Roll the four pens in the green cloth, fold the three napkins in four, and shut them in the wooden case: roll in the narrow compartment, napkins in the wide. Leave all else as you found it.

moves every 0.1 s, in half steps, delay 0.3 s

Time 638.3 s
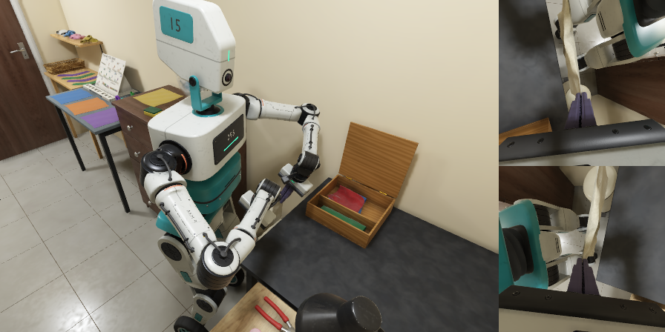C535 R494701431472593525568537437002e480637347 L532702472472593525432462563002e562629528

R525500477493500493500 L527500475495500493500
R529502473491500491500 L529500471491500491500
R534502469491500489500 L532502469489500489500
R538504464487500487500 L538504466487500487500
R540506462485500486500 L540504462486500484500
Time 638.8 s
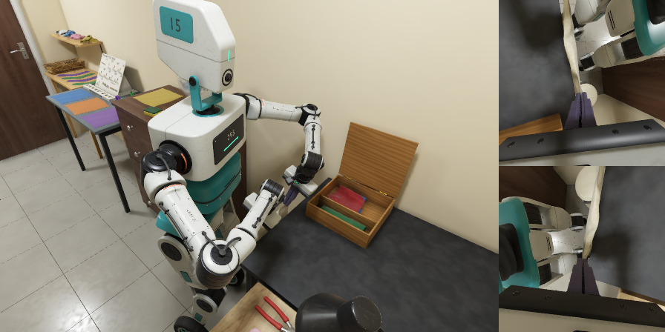C535 R500701426477595521570531435002e480634346 L538702466477595521430468564002e562629526

R541506458485500486500 L541506456486500484500
R541506454486500484500e499480494 L541508454486500484500
R542510450486500484500 L542510450486500484500
R542512450486500484500 L542510450485500486500e502498484
R540512450491500489500 L540512450489500491500e503496476
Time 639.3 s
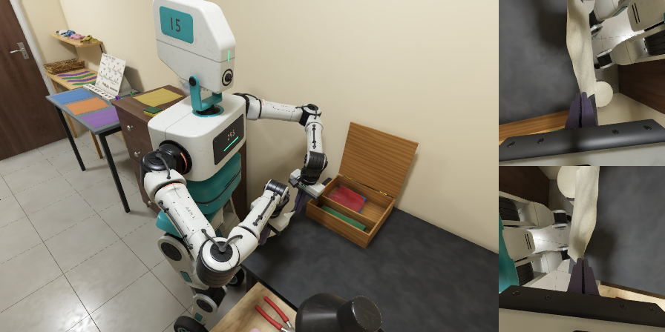C535 R511702416489599510572515433002e480631345 L548703457489599510427485567002e563628524

R539514452 L539514452e502500466
R539516454498500498500 L537516454498500498500e499510458
R537518456 L537516456e497512457
R532518463 L532518463e496512461
R526520469 L528520469e497506472
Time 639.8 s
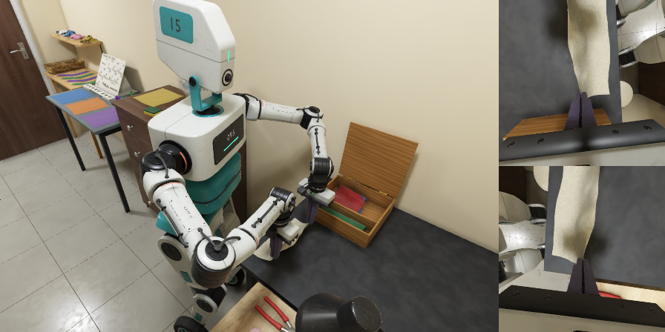C535 R522705403499600501573501432002e478629342 L560706443499600501427499568002e563629517

R523522474 L523522474
R521522478 L521522478
R516520484 L516522484
R511518487 L511518487
R509516489 L509514489
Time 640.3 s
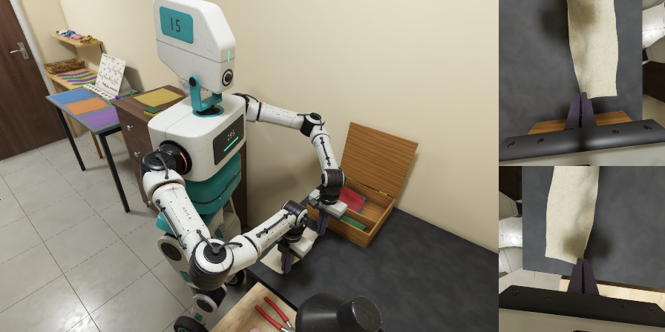C535 R530711393499600500573501432002e477630342 L568711434499600501427499568002e563631507

R509512491 L509512491
R507510495 L507510493
R505508494 L505508494
hold
L500502498
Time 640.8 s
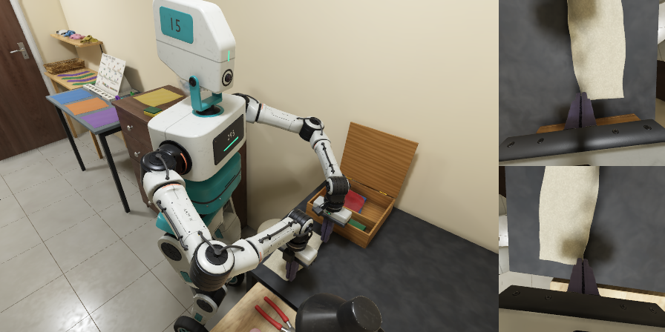C535 R534716389500600500573500432002e477632343 L571716430499600500427499568002e561634503

hold
L500500500
R500500500
R500500500500500500510 L500500500500500500510
R500500500500500500507 L500500500500500500507
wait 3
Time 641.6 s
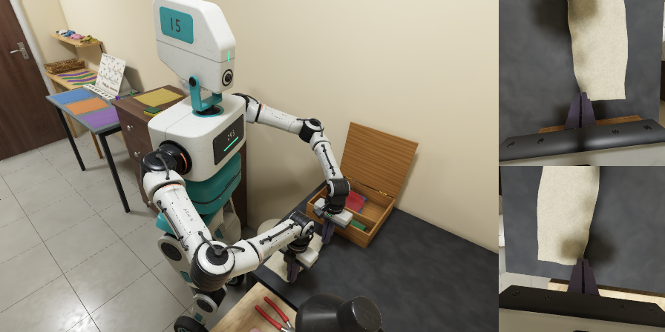C535 R534717389500600500573500432002e477632343 L572717429499600500427499568002e561634502

hold
R500500500500500500506 L500500500500500500506
hold
hold
hold
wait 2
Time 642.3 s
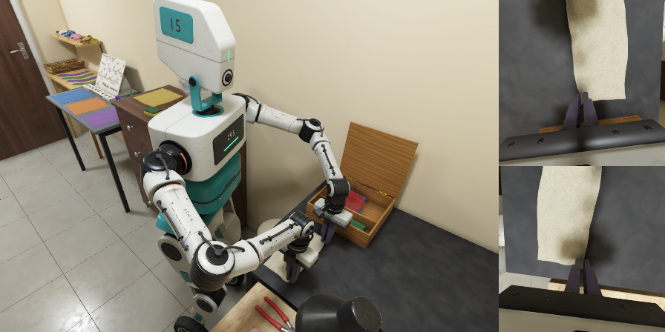C535 R534717389500600500573500432008e477632343 L572717429499600500427499568008e561634502

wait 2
R504502496500500500506 L504500496500500500506
R507502493500500500512 L507502493500500500512
R511502491 L509502491
R513500489500500500516 L511500487500500500510
R516498486 L518498484
R518496482500500500503 L520496482500500500503
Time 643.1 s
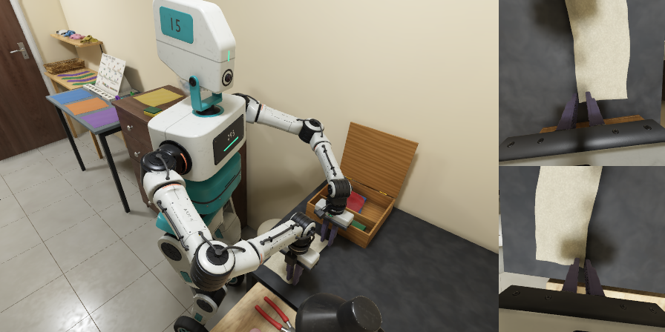C535 R535717388500600500573500432014e478632343 L573717429499600500427499568026e561634501

R520492484500494500500 L512492485500494500500
R522486486500486500500 L501486494498486500503
R523476490502480498500 L483476506498478500500
R523470496502474498504 L468470517500472500500
R520474500500468498500 L460474518500470500500
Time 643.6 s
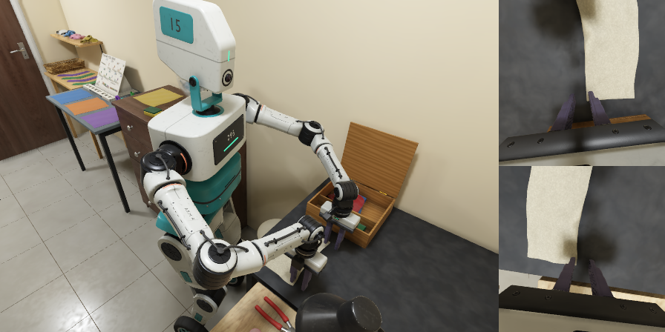C535 R540716384499600500576501434033e479632344 L577716425499600500424499565036e560634496

R519484508502466500500e517488510 L458484516500468500500
R521490512502466500500e515488510 L456490513500466500500
R519492514504466498500 L456494513502466502503
R518494516504466498500 L454494513502466502500
R518494518504464498503 L454494513502464500500e501500508
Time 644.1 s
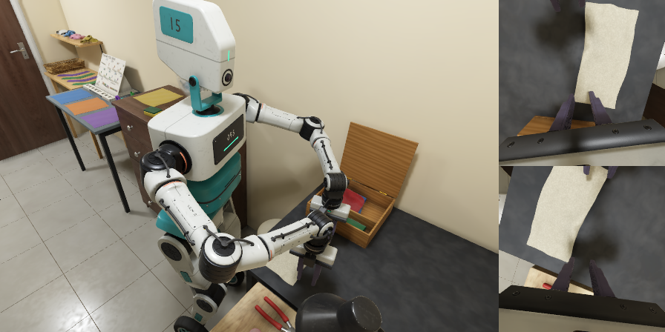C535 R546710384499600502591501458037e482629345 L567710428500600499409500542036e562632503

R518496520502464498500 L455496509500464500500e501500506
R516496522502464498500 L457498505500464500500
R514498520504464498500 L460498502502464502500
R512498519504466498500 L464498498502464502500
R510500521504466500500 L468500495500464500500
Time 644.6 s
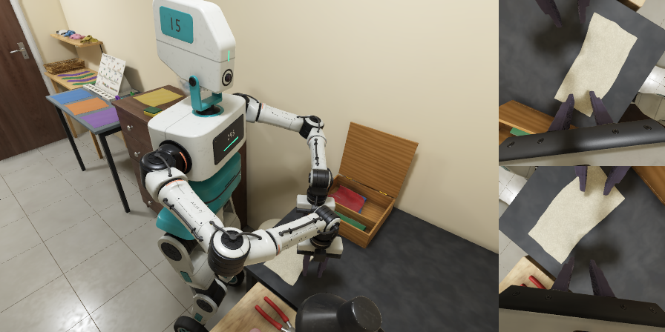C535 R551708389499600505600501490038e486628349 L555709431500600499401500510039e562633506

R510500523504466500500 L473500493500464500503
R508500523502466500500 L475500491500466500500
R503502525502466500500e516494516 L477502491498468500500
R501502524502468500500 L479502492498468500500
R501500526502470500500 L481502492500468500500
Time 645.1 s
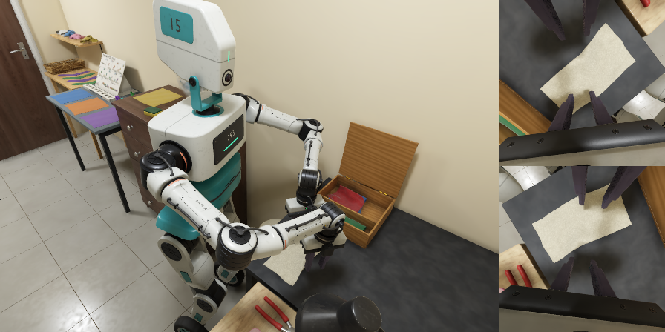C535 R554708395497600508597501523040e490629353 L546708430500600500403500476039e561636504

R499502526502472502500 L481502492500470500500
R499504524502472502500 L483502494498472500500
R499504524502474500500 L485502494498476500500
R497502526502476500500 L487504494500476500500
R498502522502478500500 L489504495500478500500e497502492
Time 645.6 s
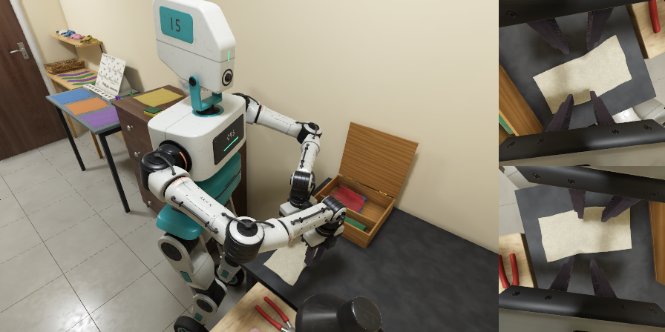C535 R554708402494599508586501551040e494628358 L541709428501600499414500449042e560638501

R498502520502480500503 L490502495500480500500
R496504520502482500500 L490502495500482500500
R496504516502484500500 L492502497500484500500
R499502510 L496502500
R500500504500498500500
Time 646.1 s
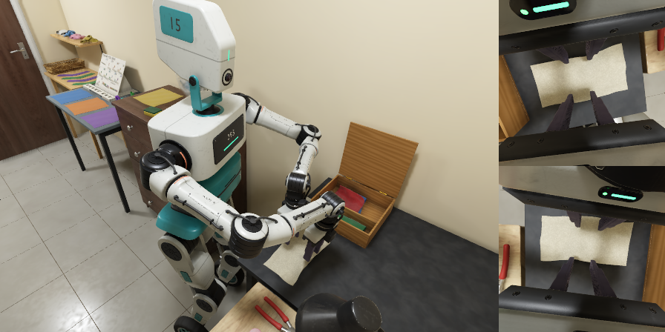C535 R553709408492599508573501568040e497629361 L537709426501600498427500432042e559640499

hold
hold
hold
hold
R500510500 L498502502500498500503
R500520502 L498504504500498500506
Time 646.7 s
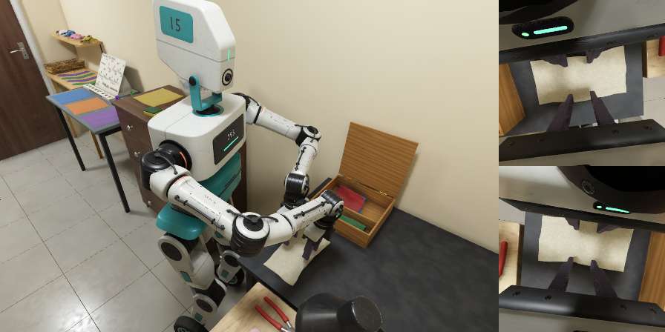C535 R553710410491599508569500572043e498630363 L536710426501600498430500428042e558641499

R498528504 L500506504
R498528504 L500508504500500500512
R500526502 L500510502
R500522502 L500510500500500500504
R500518500500500500497 L500510500
R500512500 L500508500
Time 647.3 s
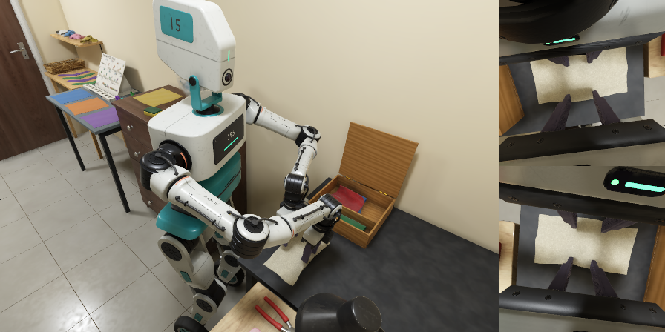C535 R552715410491599508569501572043e498633364 L536711427501600498431500428054e558642499

R500506500
R500502500500500500496
hold
R500500500500500500503
hold
